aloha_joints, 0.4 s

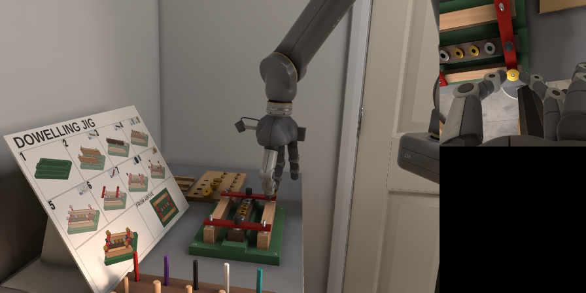R joints -26 27 -51 130 27 41 62, 445 -135 947, 4 -1 -100, -57 -82 -1, 22, tips 0 -23 176, 30 117 164, 0 21 178, -30 111 167. Torso joints 798. Base. Camera 743 673 1243, -20 -95 -23, -98 20 2
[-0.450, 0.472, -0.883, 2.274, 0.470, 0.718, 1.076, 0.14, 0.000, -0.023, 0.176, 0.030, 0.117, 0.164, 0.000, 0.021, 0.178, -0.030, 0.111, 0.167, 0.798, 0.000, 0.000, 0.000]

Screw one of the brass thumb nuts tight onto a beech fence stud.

[-0.414, 0.462, -0.843, 2.271, 0.440, 0.704, 0.970, 0.16, 0.000, -0.025, 0.176, 0.030, 0.117, 0.164, 0.000, 0.023, 0.178, -0.030, 0.111, 0.167, 0.798, 0.000, 0.000, 0.000]
